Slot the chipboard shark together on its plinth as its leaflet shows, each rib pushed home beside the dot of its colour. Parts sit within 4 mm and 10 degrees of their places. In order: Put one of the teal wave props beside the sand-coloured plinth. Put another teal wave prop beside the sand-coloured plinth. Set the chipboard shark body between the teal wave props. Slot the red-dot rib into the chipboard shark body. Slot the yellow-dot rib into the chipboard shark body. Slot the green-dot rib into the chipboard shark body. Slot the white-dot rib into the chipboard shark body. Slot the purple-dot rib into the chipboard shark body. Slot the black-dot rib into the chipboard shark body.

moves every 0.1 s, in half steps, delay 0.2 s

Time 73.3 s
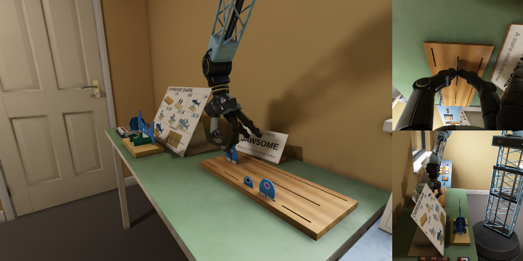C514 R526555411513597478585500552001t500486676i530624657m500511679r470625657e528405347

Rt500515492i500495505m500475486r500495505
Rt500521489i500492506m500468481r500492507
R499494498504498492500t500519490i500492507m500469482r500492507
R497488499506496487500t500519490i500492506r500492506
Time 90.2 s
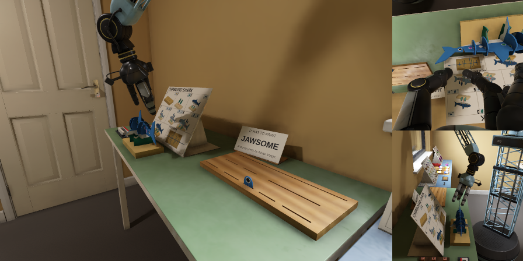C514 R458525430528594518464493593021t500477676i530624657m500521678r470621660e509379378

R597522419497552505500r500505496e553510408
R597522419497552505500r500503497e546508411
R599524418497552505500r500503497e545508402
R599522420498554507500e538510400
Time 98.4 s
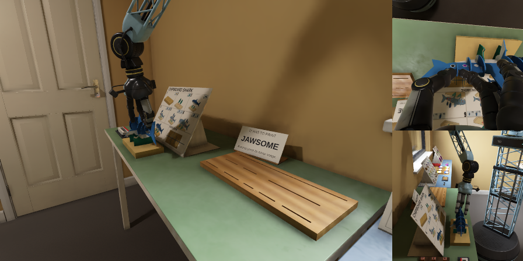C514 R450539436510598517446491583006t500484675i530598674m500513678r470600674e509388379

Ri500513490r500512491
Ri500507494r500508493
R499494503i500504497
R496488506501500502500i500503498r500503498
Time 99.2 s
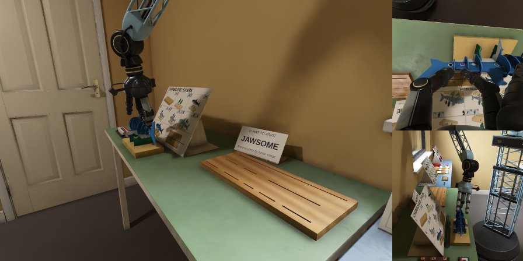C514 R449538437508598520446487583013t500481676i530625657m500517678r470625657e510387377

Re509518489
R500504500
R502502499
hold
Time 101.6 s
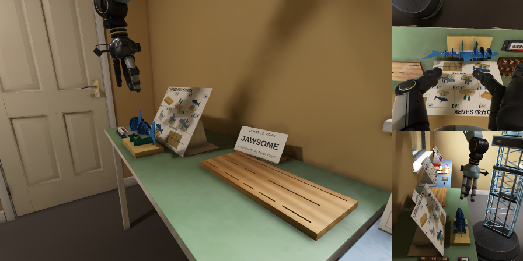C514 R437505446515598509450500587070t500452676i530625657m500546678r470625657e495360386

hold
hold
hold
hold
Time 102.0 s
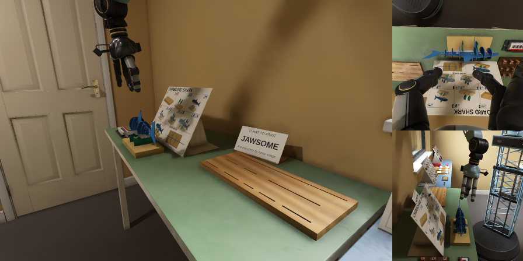C514 R437505446515598509450500587070t500452676i530625657m500546678r470625657e495360386

done
